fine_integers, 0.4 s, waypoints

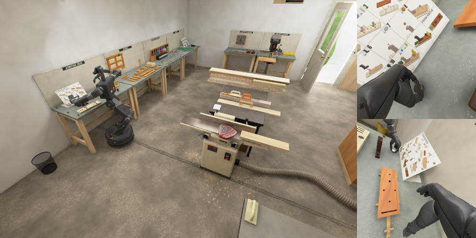R 339 -430 1066, 0 0 -100, 88 48 0, 96, tips 15 -12 123, 21 106 124, 4 106 125, -13 107 122, -28 104 102. L 581 47 869, 0 0 -100, -63 77 0, 13, tips 15 -27 124, 16 -66 125, 7 -44 65, -10 -41 58, -21 -40 53. Base. Camera -1221 2350 2289, 2 -80 -59, -100 -2 -1
33921,-43044,106632,-16071,-26956,-18,9600,1495,-1206,12305,2111,10566,12423,395,10634,12532,-1255,10670,12162,-2815,10437,10222,58061,4677,86924,10583,-29561,-24,1291,1527,-2663,12394,1569,-6551,12507,682,-4357,6535,-969,-4075,5761,-2141,-4043,5256,0,0,0

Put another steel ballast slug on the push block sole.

33911,-43027,106639,-16071,-26954,-20,9600,1492,-1200,12307,2112,10562,12425,393,10631,12533,-1256,10666,12164,-2816,10434,10224,57728,4632,88639,10454,-29603,-39,0,1639,-4543,11877,1840,-4727,11927,682,-4459,6291,-976,-4096,5717,-2117,-4070,5186,-20,-2,0
